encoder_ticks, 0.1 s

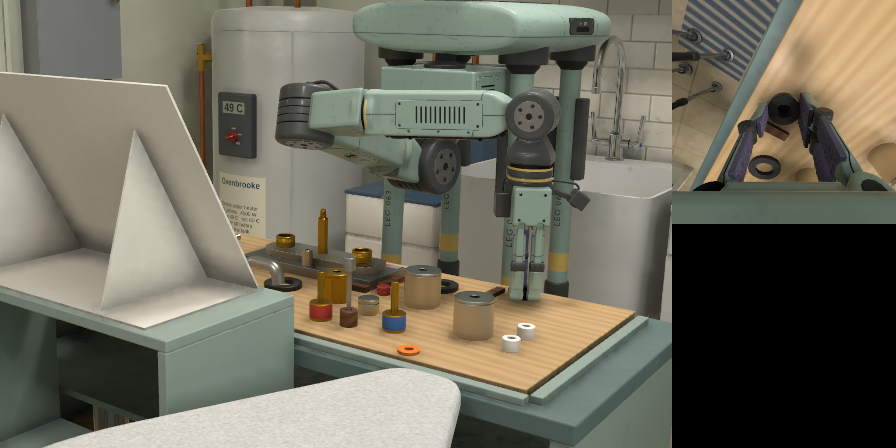R joints 7 107 -81 110 -70 92 -19, 511 346 35, 0 0 -100, 84 55 0, 38. Torso joints 573. Camera 1732 893 412, -79 -57 -22, -59 81 2
2132,3269,1129,3300,1247,3100,1836,38,573

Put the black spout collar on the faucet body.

2156,3284,1170,3296,1275,3131,1785,29,573
